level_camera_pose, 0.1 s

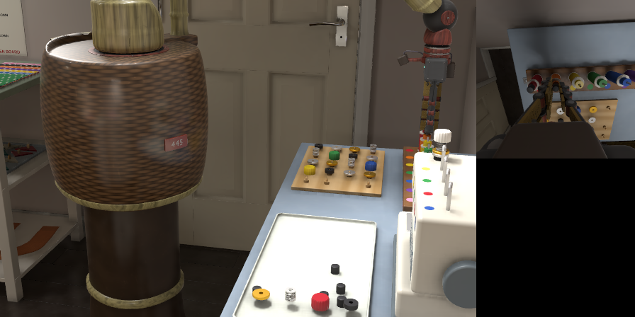R 492 490 1614, 0 100 -1, -24 -1 -97, 14. Base. Camera 608, 0 34 94, 100 1 0
R623622654500600499476499403014 B500500500

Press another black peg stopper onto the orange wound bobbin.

R623622654499600499476499403025
